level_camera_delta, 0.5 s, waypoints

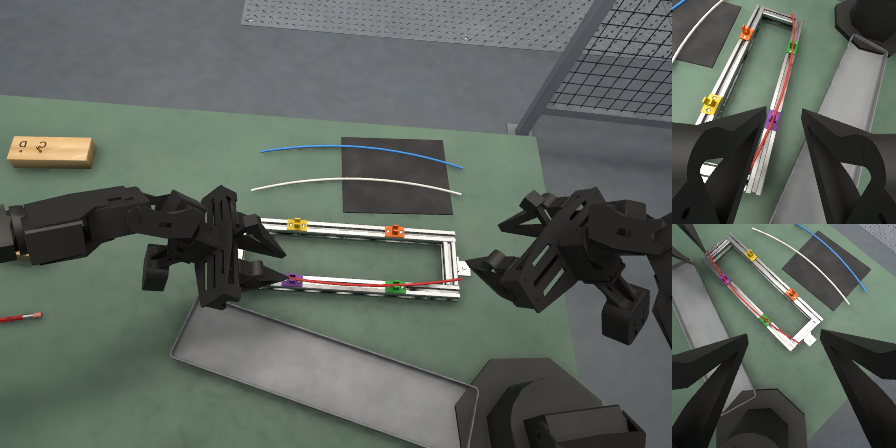R 219 515 246, -39 85 35, 69 2 72, 66. L -35 608 254, 70 72 2, 14 -11 -98, 32. Camera 1553, 6 88 46, 100 -7 0

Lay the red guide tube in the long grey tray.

L588500500513521494500
